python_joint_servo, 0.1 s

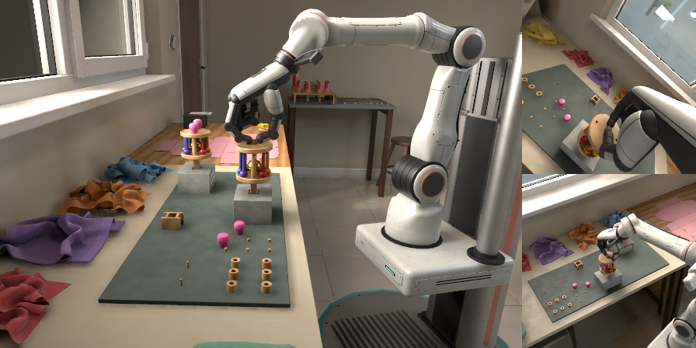R joints -2 -16 108 -21 61 -8, 543 24 191, 0 0 -100, 100 -8 0, 0, tips 24 50 154, 26 79 156, 9 64 89, -15 60 80, -31 59 72. Torso joints 244. Base. Camera 745 937 410, -23 -93 -30, -97 23 1
arm.servo_j([-0.038, -0.285, 1.884, -0.375, 1.060, -0.136])
arm.gripper.move(0.000)
arm.move_thumb(0.024, 0.050, 0.154)
arm.move_index(0.026, 0.079, 0.156)
arm.move_middle(0.009, 0.064, 0.089)
arm.move_ring(-0.015, 0.060, 0.080)
arm.move_little(-0.031, 0.059, 0.072)
torso.move(0.244)
base.move(0.000, 0.000, 0.000)

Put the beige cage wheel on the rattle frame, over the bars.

arm.servo_j([-0.038, -0.286, 1.902, -0.370, 1.040, -0.128])
arm.move_thumb(0.025, 0.057, 0.151)
arm.move_index(0.027, 0.073, 0.153)
arm.move_middle(0.009, 0.064, 0.090)
